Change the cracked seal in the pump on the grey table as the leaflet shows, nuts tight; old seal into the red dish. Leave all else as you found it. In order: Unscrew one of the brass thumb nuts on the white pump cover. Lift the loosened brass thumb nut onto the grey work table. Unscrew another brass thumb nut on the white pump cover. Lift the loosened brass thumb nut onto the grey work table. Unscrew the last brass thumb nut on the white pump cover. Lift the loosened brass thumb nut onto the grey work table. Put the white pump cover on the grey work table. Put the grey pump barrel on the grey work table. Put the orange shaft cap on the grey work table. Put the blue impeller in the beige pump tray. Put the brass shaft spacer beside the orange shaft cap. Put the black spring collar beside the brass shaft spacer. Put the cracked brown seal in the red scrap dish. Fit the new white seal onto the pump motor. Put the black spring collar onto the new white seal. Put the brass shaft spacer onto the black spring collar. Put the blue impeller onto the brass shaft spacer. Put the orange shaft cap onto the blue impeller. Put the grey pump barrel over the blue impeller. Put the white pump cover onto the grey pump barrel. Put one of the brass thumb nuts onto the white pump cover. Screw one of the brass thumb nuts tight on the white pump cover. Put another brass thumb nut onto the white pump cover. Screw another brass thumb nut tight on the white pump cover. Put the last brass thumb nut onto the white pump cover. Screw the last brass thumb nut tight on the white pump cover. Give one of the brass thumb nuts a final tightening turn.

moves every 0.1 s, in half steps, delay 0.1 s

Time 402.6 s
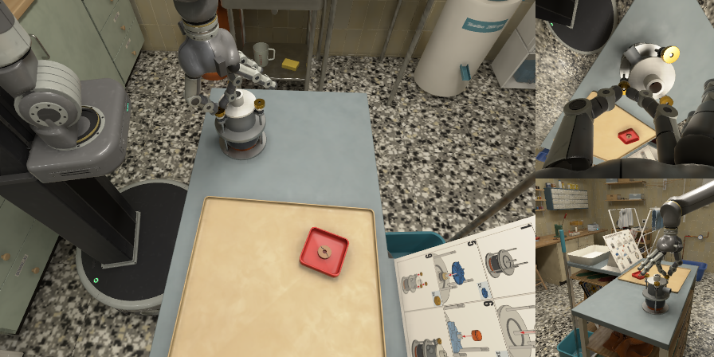C558 R469631381500600500593499537004t500484676i530625656m500511677r470625657e375529382

R498508499498596501500m500506503
R498508499500596500500m500506503
R498508499501596502500
R498508501501598502500
R498508501501598502500m500507503
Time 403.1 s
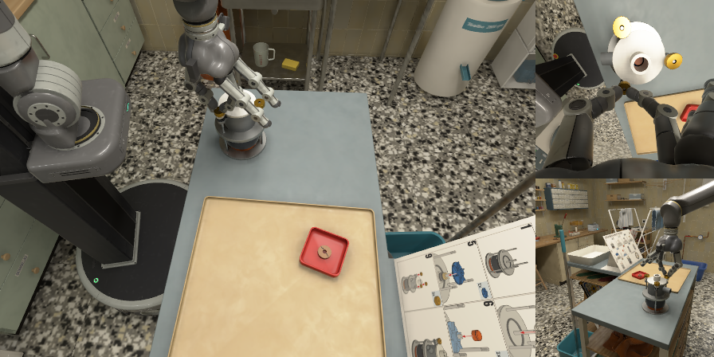C558 R468630381500600500586500449005t500484676i530625656m500512678r470625657e375529382

R498508501500596500500
R500510500500596500500
R498510499501596502500
R498508501502596501500
R498508501502598499500m500508504
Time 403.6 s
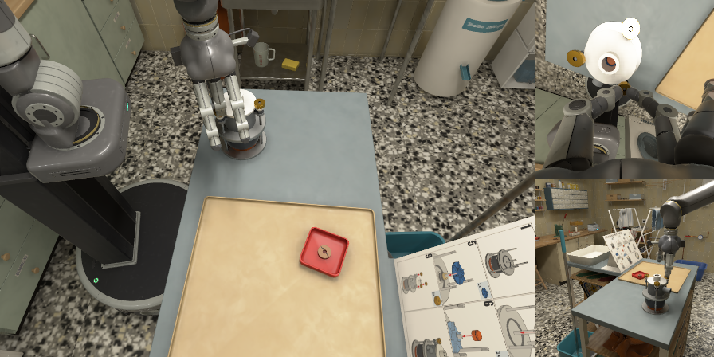C558 R468630381500600500511499401005t500484676i530625656m500513678r470625657e375529383

R498508501500598500500
R498510501501596502500
R498510501501596502500
R498510501502596501500
R498510501502596499500m500508503
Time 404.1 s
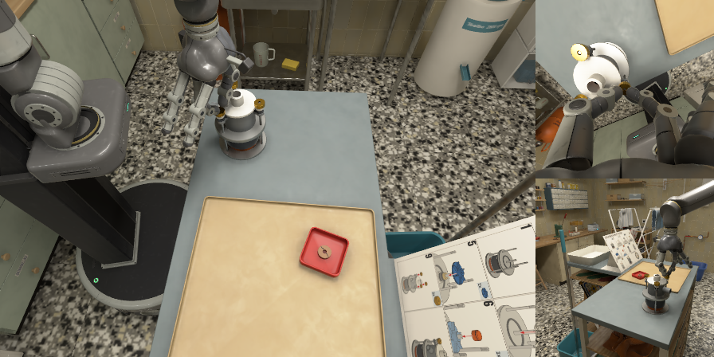C558 R468630381500600499434500425006t500484676i530625656m500513678r470625657e375529383

R498510501500598500500
R499510502500594500500
R499510502500564500500
hold
hold
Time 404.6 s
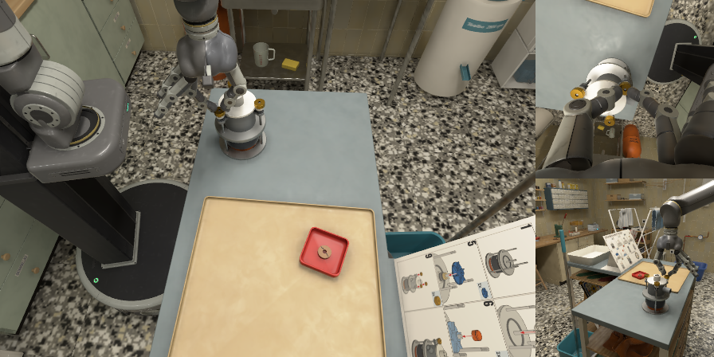C558 R468630381500600499400500496006t500484676i530625656m500514678r470625657e375529384

hold
R499500502t500493500m500516503
R499492502502496499500t500485500m500526502
R500492500500460500500m500524501
R501494498500422500500m500505498
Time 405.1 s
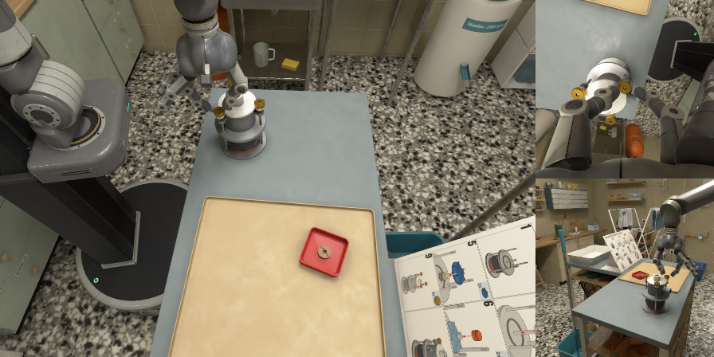C558 R468629381500600500400500492032t500476676i530625656m500531680r470625657e374529384

R502498499500408500500m500495498
R501500502500404500500m500492498
R500500500500404500500
R500502500500404500500
R500502500500404500500
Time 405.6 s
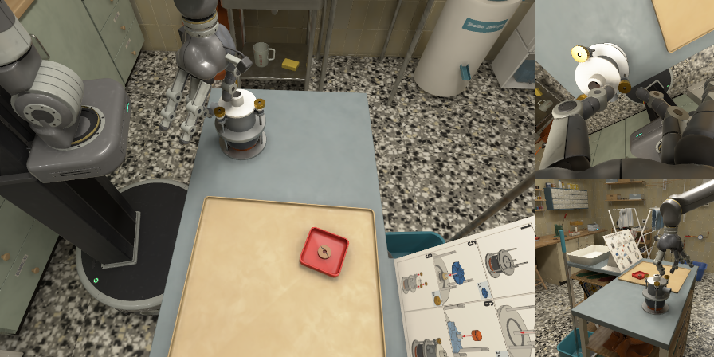C558 R468629381500600500453500412036t500470675i530625656m500529678r470625657e374529383

R500500500500404500500
R500498500500404500500
R500500500500404500500
R500500500500404500500
R500500500500404500500
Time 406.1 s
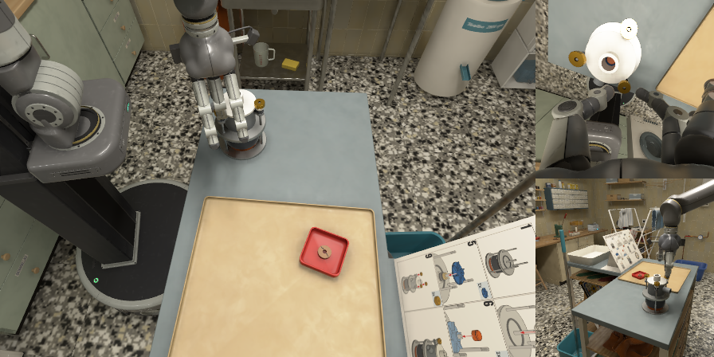C558 R468629381500600500536500407036t500470675i530625656m500529678r470625657e374529383

R500502500500404500500
R500504500500404500500
R500508500500420500500
R500514500500458500500
R500516500
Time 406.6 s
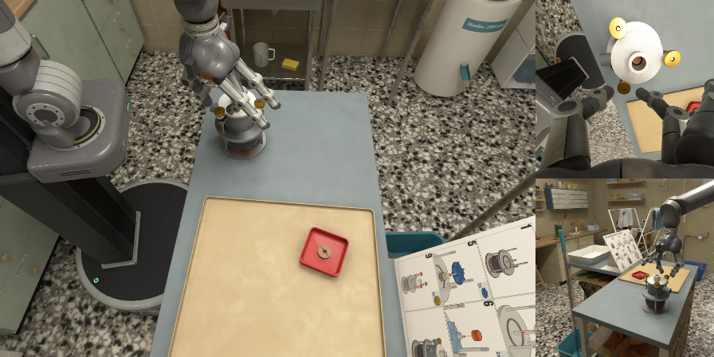C558 R468631381500600500594500465036t500470675i530625656m500529678r470625657e375529382

R500514500
R499512498
R498508499
hold
hold
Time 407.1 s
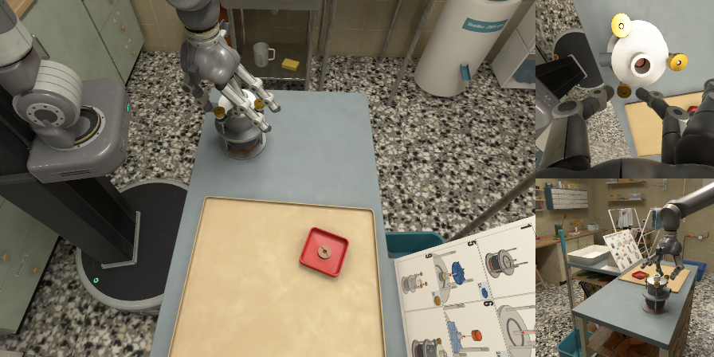C558 R468634381500600500593500464036t500470675i530625656m500529678r470625657e376529383

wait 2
Rt500504500m500496500
hold
Rm500496500
Rt500504500m500496500
Rt500504500m500496500
Rt500504500m500496500
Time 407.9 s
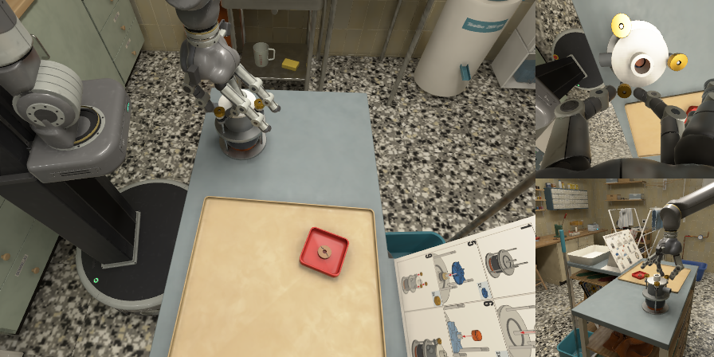C558 R468634381500600500593500464028t500474675i530625656m500525678r470625657e376529383

Rt500499500m500496500
Rm500496500
Rt500503499i500499502m500495498r500498501
Rt500509498i500495504m500488496r500493506
Rt500514496i500493506m500482493r500493506
Rt500512496i500492506r500492506
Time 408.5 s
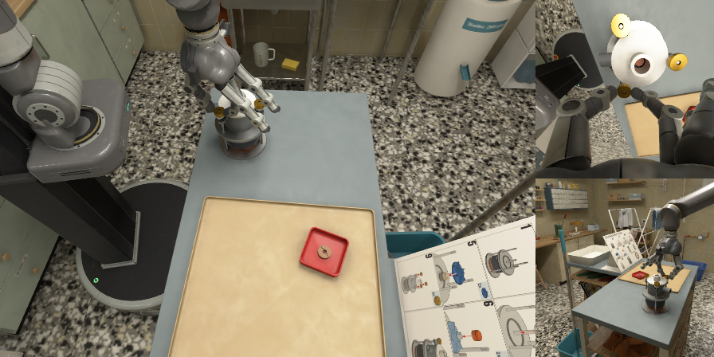C558 R468634381500600500593500464021t500476675i530621660m500520678r470620661e376529383

R500500500500516500500t500512496i500492506m500482493r500492506
R500500500500554500500i500492506r500492506
R500500500500584500500i500492505r500492505
R500500500500594500500i500492505r500492505
R500500500500596500500i500492505r500492505
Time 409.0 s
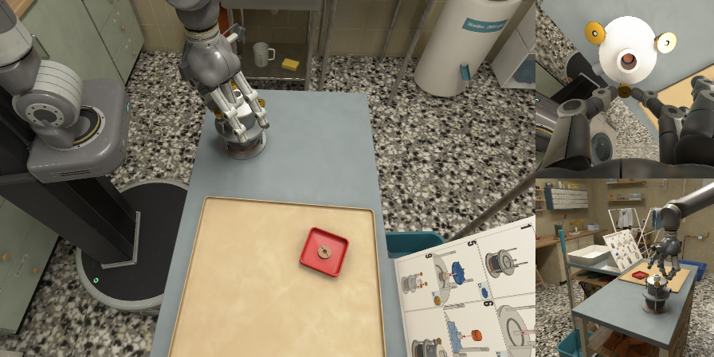C558 R468634381500600500568500426020t500477675i530610668m500520678r470609669e376529383

R500500500500596500500i500492505r500492505
R502500499500580500500i500492504r500492505
R500502500500542500500i500491504r500494503
R500502500500512500500i500493504
hold
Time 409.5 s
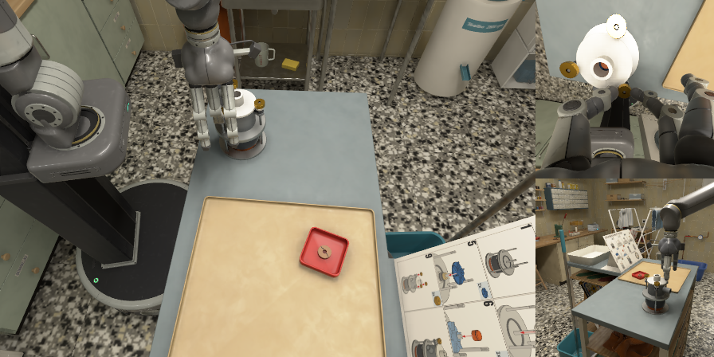C558 R468634381500600500509500400019t500477675i530598674m500520677r470598675e376529383

Rr500497501
Rt500507498i500499500m500489496r500499501
Rt500501500i500501499m500498500r500501500
Rt500499500m500501500
Rt500497500m500502500
Rt500496500m500503500
Rt500494500i500506497m500506500r500505497
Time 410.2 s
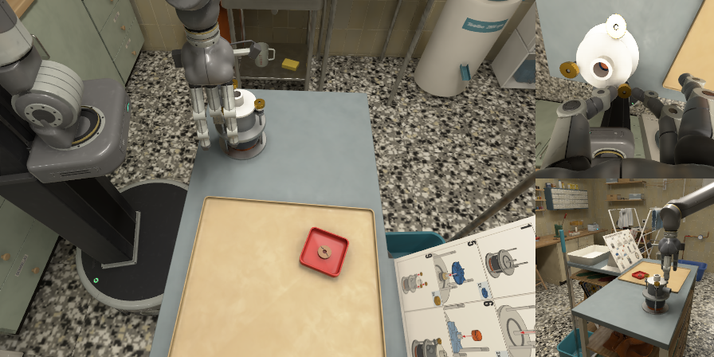C558 R468634381500600500509500400024t500475676i530596675m500522678r470598676e376529383

Rt500494500i500515492m500506500r500514492
Rt500497500i500517490r500516490
Ri500516490r500516489
Ri500514490r500513490
R500494500i500511492r500511491
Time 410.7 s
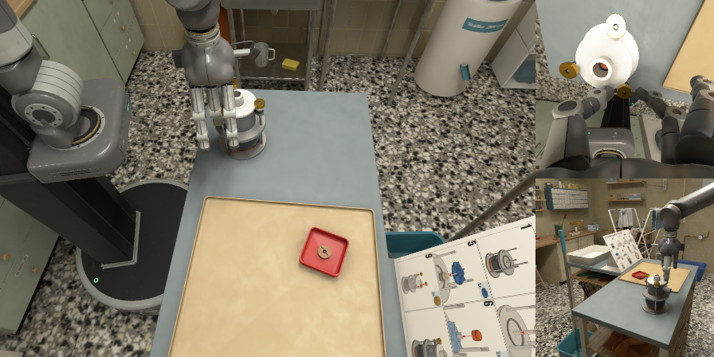C558 R468634381500600500509500400035t500470676i530615665m500528678r470615665e376529383

R500478500i500507494
R500458500500494500500
R500442500500480500500i500502498r500502498e483502490
R502438506500460500500
R504448513499432502500
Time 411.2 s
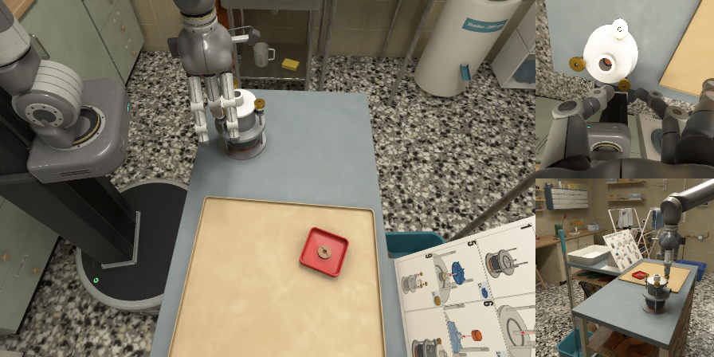C558 R468623381501600500520500402035t500470676i530624657m500528678r470624657e372529382

R506462521499414502500
R510478530501406502500
R511490534500404500500
R510494537500402500500
R510494537500402500500
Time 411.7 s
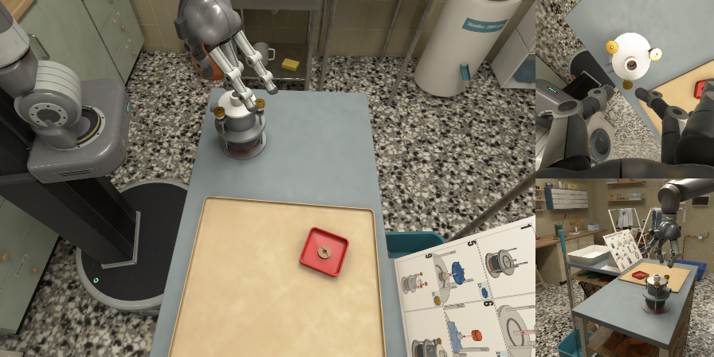C558 R470616387500600500582500443035t500470676i530625657m500528678r470624657e373529382

R510494537500404500500
R510494537501404502500
R513494538501404502500
R513500538502404499500
R509518533502406499500
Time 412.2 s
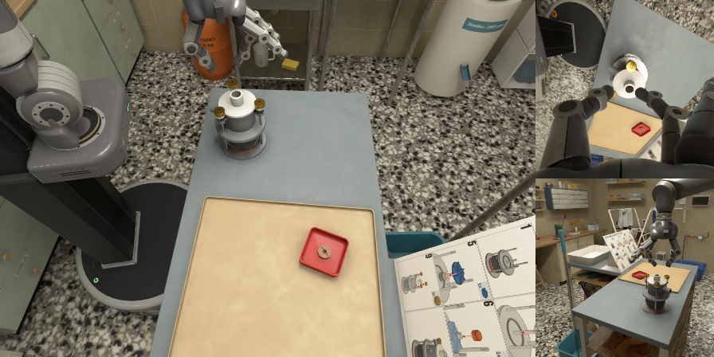C558 R474614399500600500590500543035t500470676i530625657m500528678r470624657e378529384

R507534525500420500500
R504544515500454500500
R501542504
R499528498
R499514498501500498500
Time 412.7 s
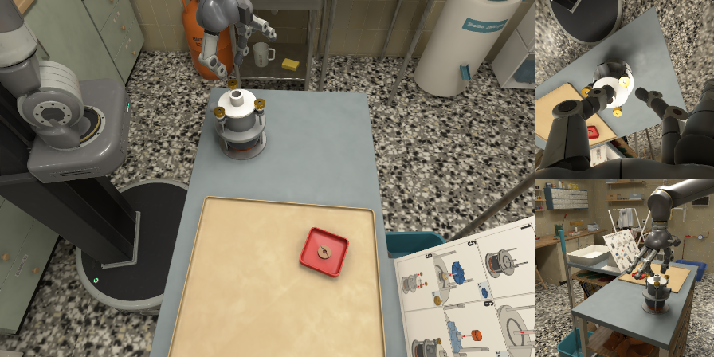C558 R475624404499600500560501580035t500470676i530625657m500528678r470624657e381530385

R500506500
R500502500500500500500
hold
hold
hold
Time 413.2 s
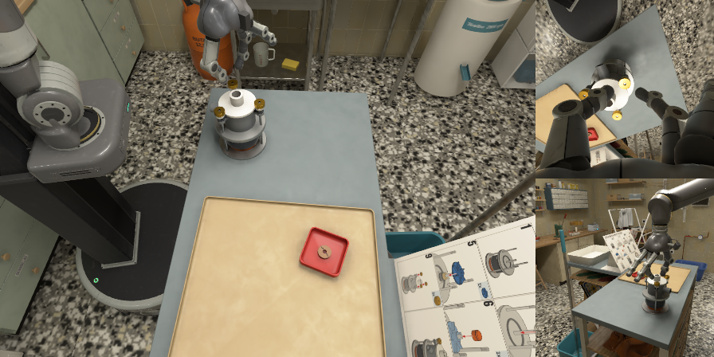C558 R475625404500600500560500580035t500470676i530625657m500528678r470624657e381530385

hold
hold
R500512500
R500526500
R500534500
R500532500
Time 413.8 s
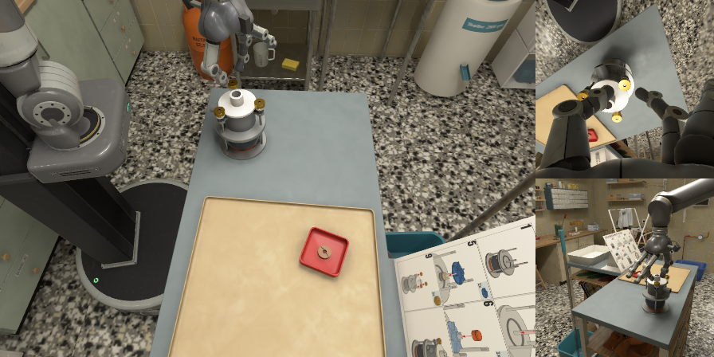C558 R475628404500600500560500580035t500470676i530625657m500528678r470624657e382530386

R500522500
R498512501
R498506501
R500502500
hold
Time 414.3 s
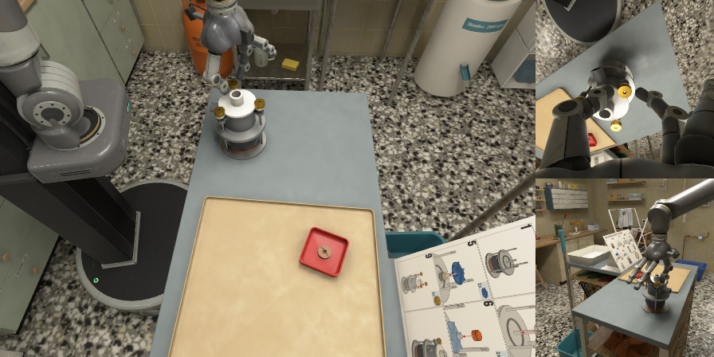C558 R475633404500600500560500580035t500470676i530625657m500528678r470624657e384530386

R500500500
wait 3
Rt500505500m500495500
hold
hold
Rt500505500m500495500
Rt500505500m500496500
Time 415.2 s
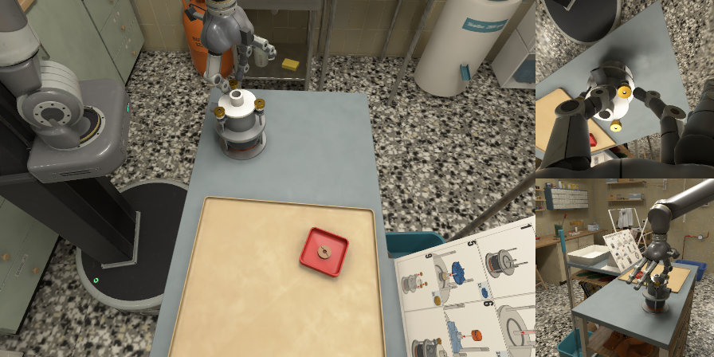C558 R475634404500600500560500580024t500475676i530625657m500522678r470624657e384530386

Rm500496500
Rt500502499m500497499r500500501
Rt500506497i500495504m500489496r500496503
Rt500511496i500493506m500483493r500493506
Rt500512496i500493506m500482493r500493506
R500500500500522500500t500512496i500492506m500482493r500492506
R500500500500562500500i500492506r500492506
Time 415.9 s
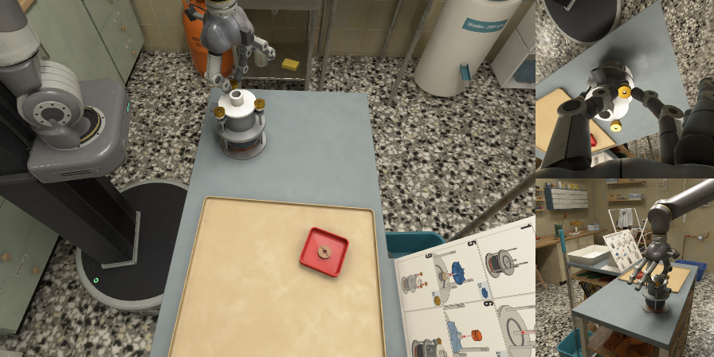C558 R475634404500600500560500580020t500477675i530619662m500520677r470619661e384530386

R500500500500588500500i500492506r500492506
R500500500500596500500i500492505r500492505
R502500499500596500500i500492505r500492505
R502500499500596500500i500492505r500492505
R500500500500572500500i500492505r500492505
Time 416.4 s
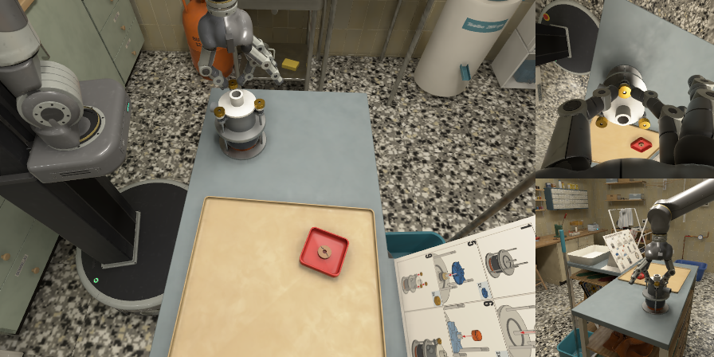C558 R475634404500600500600500505020t500477675i530606671m500520677r470606670e384530387

R500500500499532498500i500493504r500491504
R500500500499508498500
hold
Ri500498500r500498501
Rt500506498i500499500m500491497
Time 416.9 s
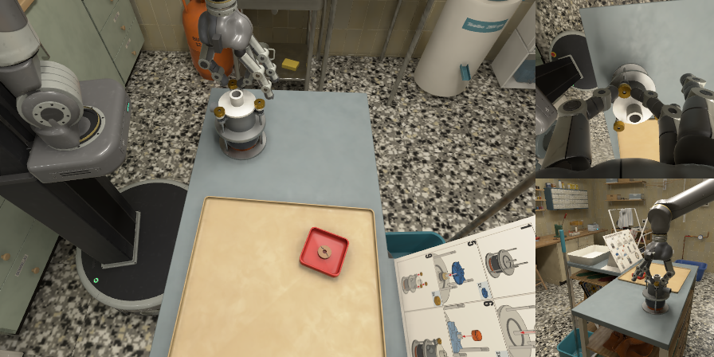C558 R475634404500600500598500481020t500477675i530597675m500520677r470596675e384530386

Rt500501500i500501500m500499500r500501500
Rt500498500m500501500
Rt500497500i500501500m500503500
Rt500496500m500504500
Rt500492500i500507496m500509500r500508496
Rt500484500i500514491m500516500r500517490
Rt500477500i500515490m500522500r500519489
Rt500473500i500515490m500526500r500516489
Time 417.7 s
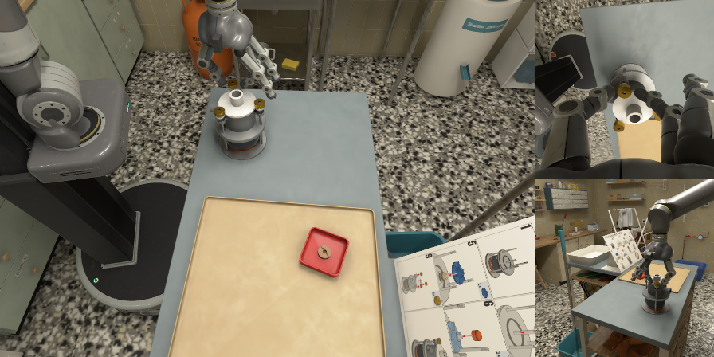C558 R475634404500600500598500481045t500465676i530608670m500533678r470608670e384530386

Rt500476500i500513490m500524500r500512491
Ri500509492
Ri500505496r500508493
Rr500504496
Rt500498500r500502498
